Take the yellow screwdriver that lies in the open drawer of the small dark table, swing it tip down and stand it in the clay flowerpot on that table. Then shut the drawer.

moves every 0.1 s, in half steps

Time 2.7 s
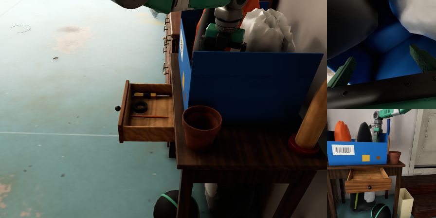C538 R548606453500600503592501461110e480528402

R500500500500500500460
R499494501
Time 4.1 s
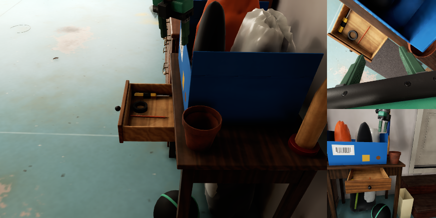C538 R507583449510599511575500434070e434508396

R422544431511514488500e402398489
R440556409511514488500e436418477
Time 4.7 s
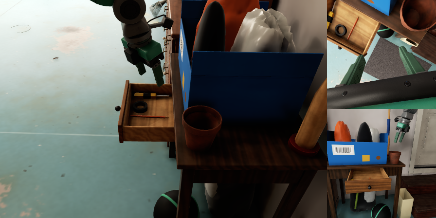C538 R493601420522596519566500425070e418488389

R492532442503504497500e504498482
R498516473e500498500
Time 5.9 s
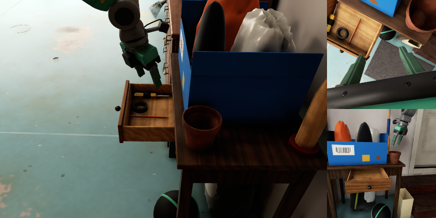C538 R492604430524595520564500423070e418488400

B556500500
B561500500
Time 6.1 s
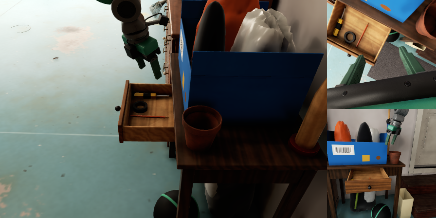C538 R492604442524595520564500423070e418488411

B565500500
B566500500
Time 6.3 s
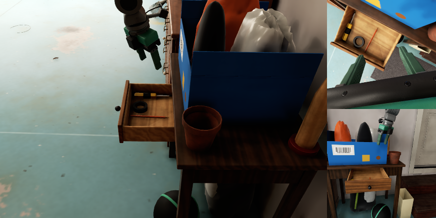C538 R492604457524595520564500423070e418488426

B567500500
B566500500
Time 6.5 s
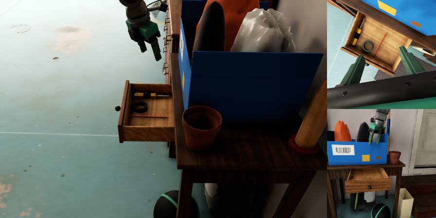C538 R492604472524595520564500423070e418488440

B564500500
B559500500
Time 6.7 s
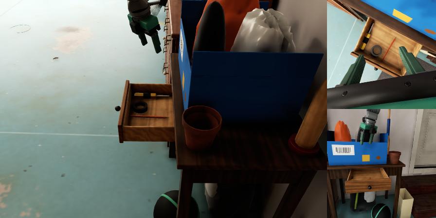C538 R492604485524595520564500423070e418488455

B553500500
R500500497 B545500500
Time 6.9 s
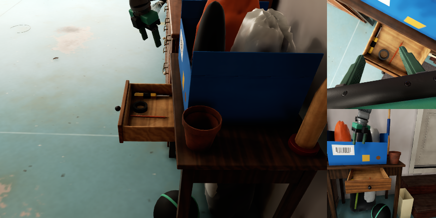C538 R492604497524595520564500423070e418488467

B537500500
B527500500
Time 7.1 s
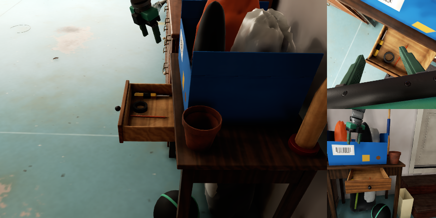C538 R492604504524595520564500423070e417488475

B517500500
hold
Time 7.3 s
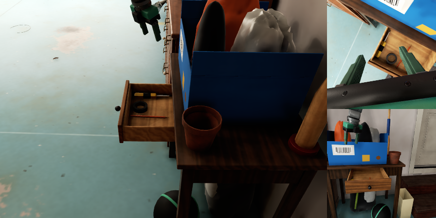C538 R492604507524595520564500423070e417488479

hold
hold
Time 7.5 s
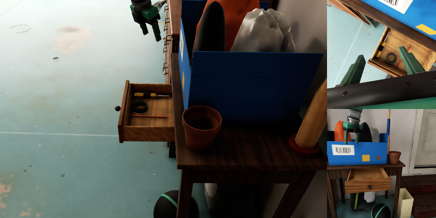C538 R492604506524595520564500423070e417488479

hold
hold
hold
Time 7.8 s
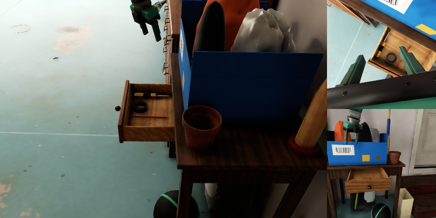C538 R492604507524595520564500423070e417488479

R500508500e500508500
R500520500e500520500
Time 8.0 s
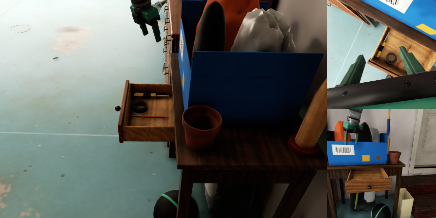C538 R492605507524595520564500423070e418488479

R500534500e500534500
R500544500e501544501
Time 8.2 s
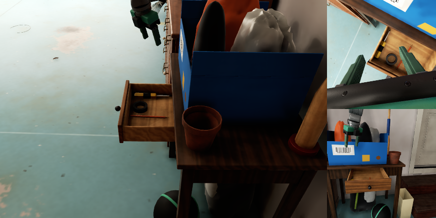C538 R492610507524595520564500423070e418492479

R500554500e504550501
R500550500e503546500
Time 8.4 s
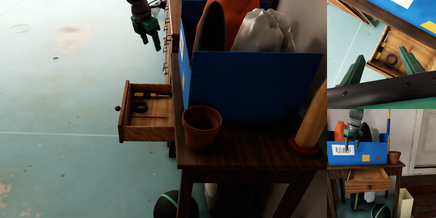C538 R492616507524595520564500423070e418497479

R500542500e500542500
R500540500e500542500
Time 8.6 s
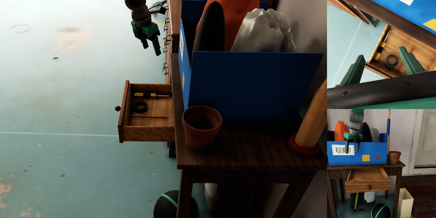C538 R492620507524595520564500423070e418502479

R500542500e500542500
R500540500e500540500
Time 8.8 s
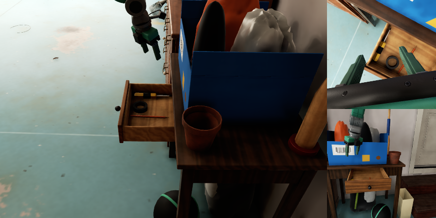C538 R492625507524595520564500423070e418507479

R500538500e500538500
R499538499e500538500
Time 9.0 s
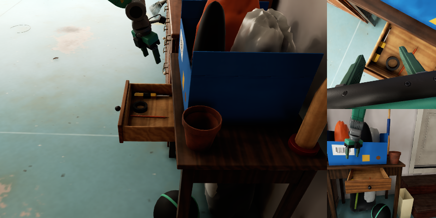C538 R492629507524595520564500423070e418511479

R500538500e500538500
R500538500e500538500
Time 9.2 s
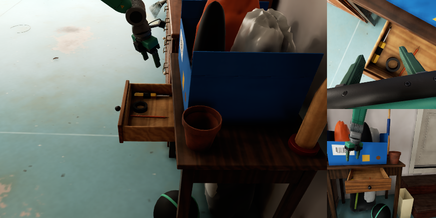C538 R492633507524595520564500423070e418515479

R500530500e497534500
R500518500e494524500
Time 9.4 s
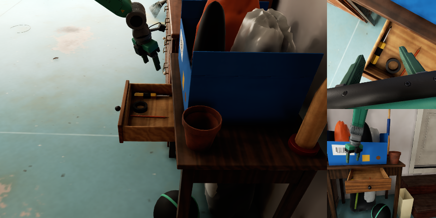C538 R492636507524595520564500423070e418519479

hold
R500500500
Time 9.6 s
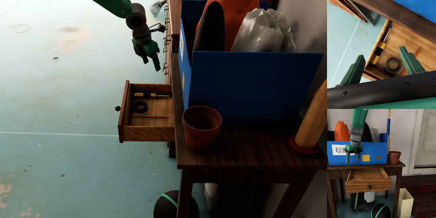C538 R491636507524595520564500423070e417520479

hold
hold
hold
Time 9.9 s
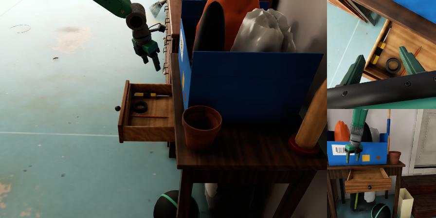C538 R492636507524595520564500423070e417520479

R499512499501510496468
R500524497501524493500
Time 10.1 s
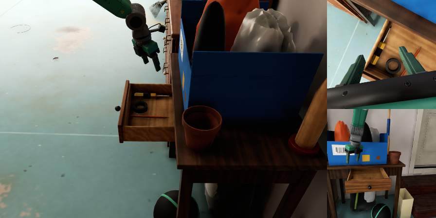C538 R492637506526595519562499422070e417520481

R499540496505540489500
R498552493507552484500e497516583
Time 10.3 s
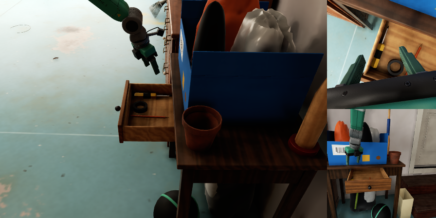C538 R492641506532593517551499414070e417521487

R496558490507558481500e506522592
R497560492507558481500e517528575
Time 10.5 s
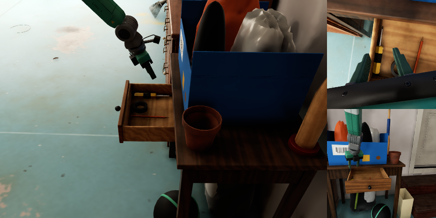C538 R491647505541590512531499405038e417524496

R498562490504550484500e529536550
R501566493503538489500e537544530
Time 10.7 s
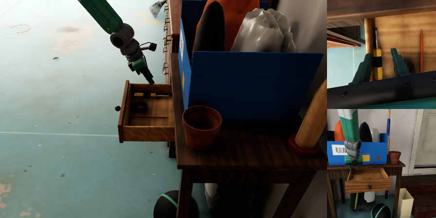C538 R491654504548587505511499401038e420527501

R507568498501522493500
R508568500500510497500
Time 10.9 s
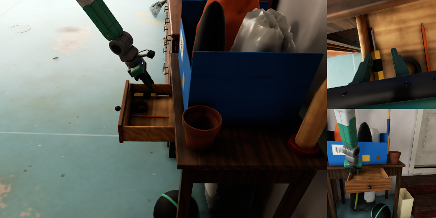C538 R492662504551586501502500400038e425533502

R506556500
R503542500
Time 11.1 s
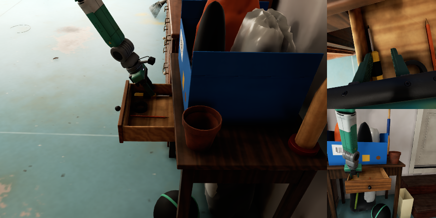C538 R493668504552585500501500400038e430538501

R501528499
R503518497
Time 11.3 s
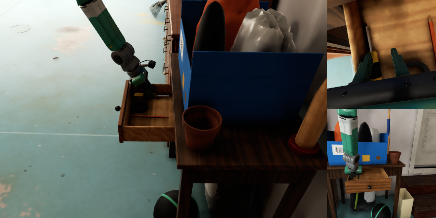C538 R493672504552585500501500400038e433540499

R503510489
R507508479
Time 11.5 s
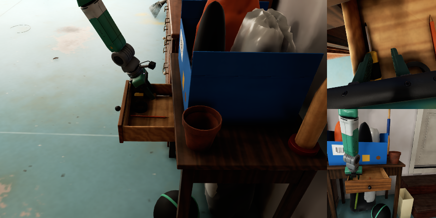C538 R493672503552586501501500400039e433540498

R509508470
R512506467
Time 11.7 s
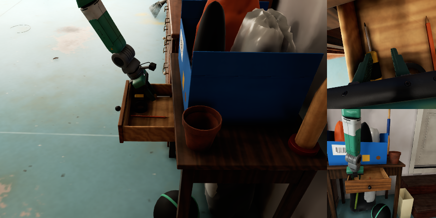C538 R494672501552586501501501400039e433541495

R511506474
R510508481
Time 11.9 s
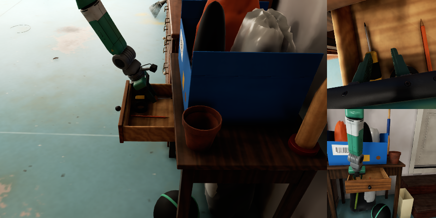C538 R495672498552586501501501400038e434541493

hold
R504506493
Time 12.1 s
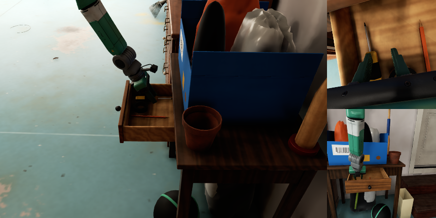C538 R495672497552586502501501400039e434541493

hold
hold
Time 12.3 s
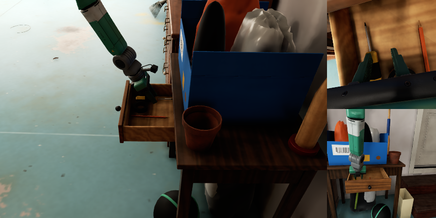C538 R495672497552586501501501400039e434541493

R501502496
R500498500
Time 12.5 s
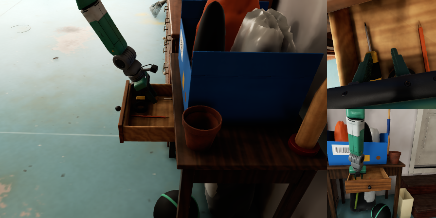C538 R495672497552586501501501400038e434541493

R494494509500500500500
R489490517
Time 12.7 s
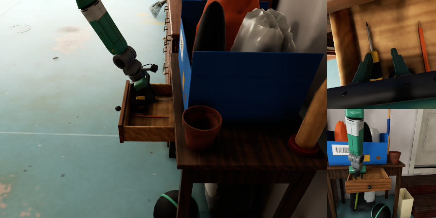C538 R495671498552586501501501400038e433540494

R485492521
R484498529
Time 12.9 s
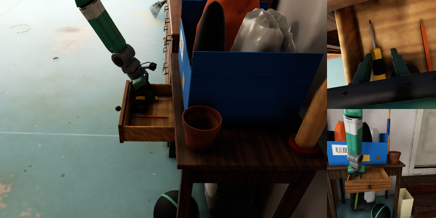C538 R493670500552586501501501400038e432539496

R485508521
R490516510497500500500
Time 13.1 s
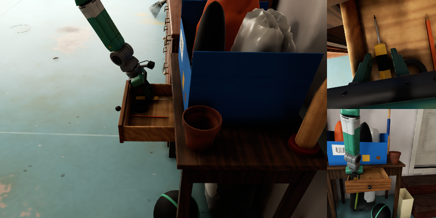C538 R491671503552586501501501400038e432539497

R497524503
R500526503500500500500
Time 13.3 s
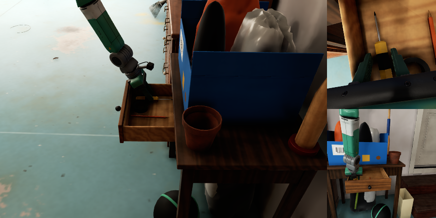C538 R491674503552586500501499400038e434541498

R501522499
R500516500
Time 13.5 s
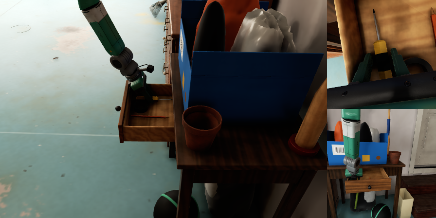C538 R491676503552586500501500400038e436543496

hold
hold
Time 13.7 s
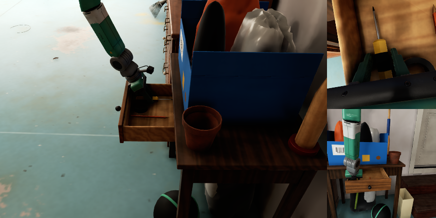C538 R491677503552586500501500400038e437544496

hold
R500500500500500500462
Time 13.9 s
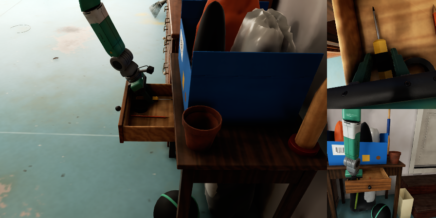C538 R491677503552586500501500400038e437544496

hold
hold
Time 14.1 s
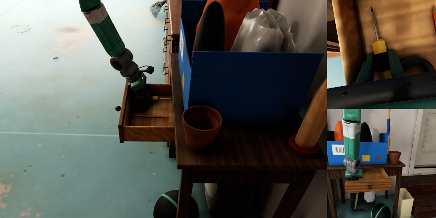C538 R491677503552586500501500400027e437544496

hold
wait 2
R500492500500500503500
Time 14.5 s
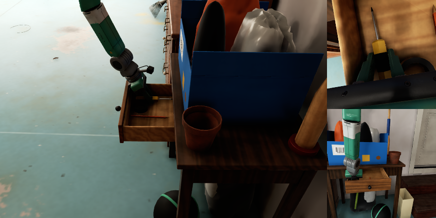C538 R491677503551586500501500400027e437544496

R499480501500500508500
R496464501500500514500
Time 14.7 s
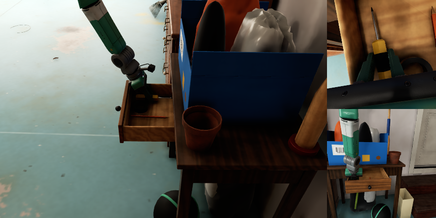C538 R491674503548588501501500400027e435542499

R493448499499500518500
R486432495499496518500
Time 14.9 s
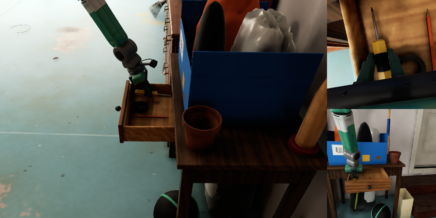C538 R490668503541591501501500400027e430537507

R477422489496492516500
R468420472492484511500
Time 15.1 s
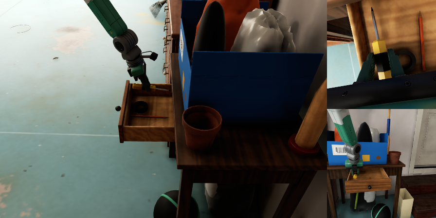C538 R487659501536593500506498400027e425531514

R468418464486472506500
R479424444476456499500e448442453
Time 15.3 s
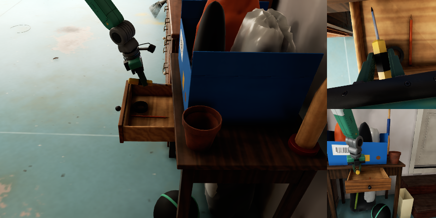C538 R484650497534594499518492402027e420524514

R492430434472444495500e453448424
R502448438474448492500e469462437
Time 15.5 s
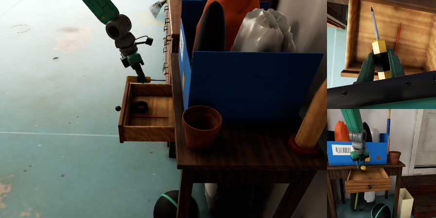C538 R483643489536593497538482409027e414518507

R503464453479458493500e489480497
R505470460481462493500e502494552
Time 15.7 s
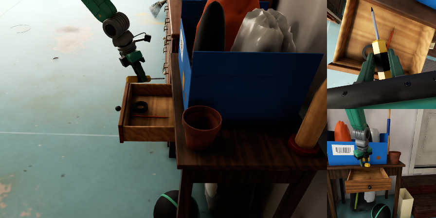C538 R483639485539592495550474418027e413516505

R506470462481464493500e508498564
R506464450477456492500e508500552
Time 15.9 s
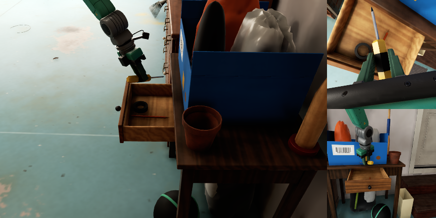C538 R484636480542590495561467427027e413516512

R506454436472442492500e506500537
R507444426464432491500e502498516
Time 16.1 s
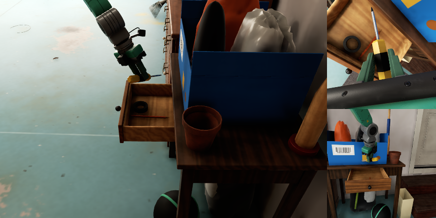C538 R485630473546588495574458447027e414516517

R510440421462426488500e497496492
R508438416460424489500e497500480
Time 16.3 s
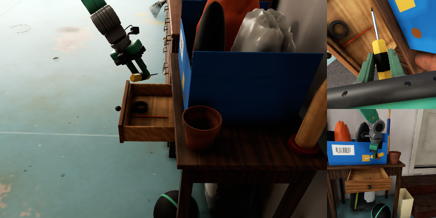C538 R485623464551586496583449476027e414515516

R510440415456426491500e505512489
R510444415452428489500e518530504
